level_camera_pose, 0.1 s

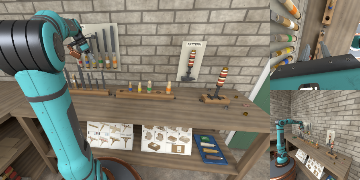R -299 234 854, 36 92 13, 34 0 -94, 36. Camera 507, -1 49 87, 100 1 0
R425559463536592513534500406036

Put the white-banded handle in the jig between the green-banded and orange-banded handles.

R406555467537592516540499408036
